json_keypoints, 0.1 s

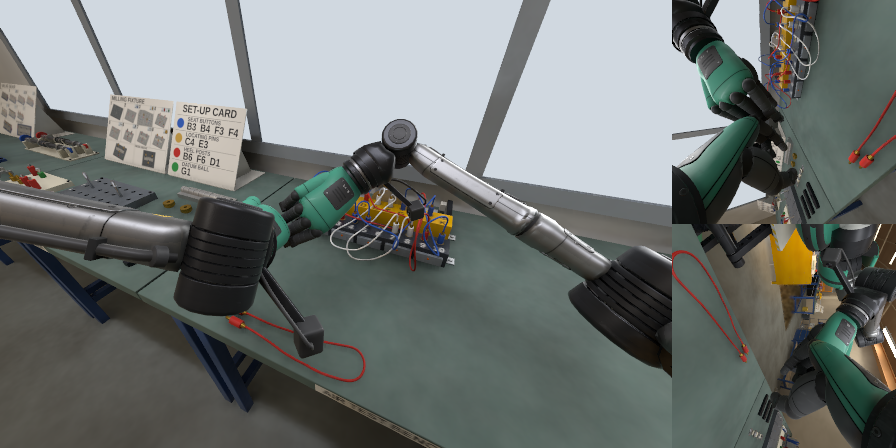R 525 54 176, 36 65 -67, -88 48 -1, 17, tips 15 24 124, 16 70 125, 6 43 74, -10 40 66, -21 39 60. L 473 126 176, 38 64 -67, -86 52 0, 17, tips 15 -24 124, 15 -69 125, 6 -44 74, -10 -40 66, -22 -39 59. Base. Camera 189 -3 430, 82 -4 -58, -4 -100 1
{"right": {"points": [481.5, -24.9, 256.0, 540.8, 44.9, 176.2, 508.2, 62.6, 176.0], "thumb": [15.4, 24.2, 124.2], "index": [15.5, 69.5, 125.0], "middle": [6.1, 43.2, 74.0], "ring": [-9.8, 40.2, 66.0], "little": [-21.3, 39.0, 59.6]}, "left": {"points": [427.6, 49.8, 256.7, 457.4, 135.7, 176.2, 489.5, 116.4, 176.2], "thumb": [15.0, -24.1, 124.1], "index": [15.1, -69.4, 125.2], "middle": [6.1, -43.8, 74.4], "ring": [-9.7, -40.3, 65.8], "little": [-21.6, -39.4, 59.0]}, "base": [0.0, 0.0, 0.000]}

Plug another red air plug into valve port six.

{"right": {"points": [483.2, -26.4, 255.2, 542.3, 43.5, 175.5, 509.9, 61.1, 175.4], "thumb": [14.7, 23.7, 124.2], "index": [15.4, 69.9, 124.9], "middle": [6.0, 43.4, 74.3], "ring": [-9.8, 40.5, 65.9], "little": [-21.2, 39.0, 60.0]}, "left": {"points": [429.0, 48.6, 256.0, 458.6, 134.7, 175.6, 490.8, 115.3, 175.5], "thumb": [15.2, -24.0, 124.1], "index": [14.9, -69.6, 125.2], "middle": [5.9, -43.8, 75.2], "ring": [-9.7, -39.7, 65.5], "little": [-21.3, -39.6, 58.8]}, "base": [-7.1, 3.1, 0.052]}
